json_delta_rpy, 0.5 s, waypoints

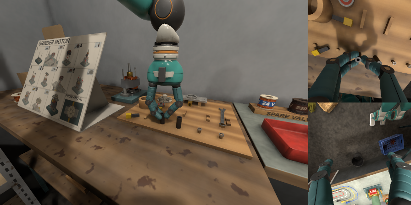R 304 -357 194, 0 0 -100, 0 100 0, 126, tips 0 -75 146, 12 74 147, -12 74 147. L 393 242 44, 0 0 -100, 49 -87 0, 3, tips 0 10 145, 12 -10 147, -12 -9 147. Base. Head 44 23. Camera 174 65 196, 66 65 -38, 70 -71 0

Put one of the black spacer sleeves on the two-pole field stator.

{"left": {"position": {"x": 8.7, "y": 21.3, "z": 109.5}, "rotation": {"roll": 0.0, "pitch": -0.1, "yaw": 2.0}, "grip": 0.00, "thumb": {"thumb_x": 0.0, "thumb_y": -6.8, "thumb_z": -2.8}, "index": {"index_x": 0.0, "index_y": 4.9, "index_z": -2.0}, "middle": {"middle_x": 0.0, "middle_y": 5.8, "middle_z": -2.0}}, "base": {"forward": 0.1, "left": 0.0, "turn_left": 0.0}}
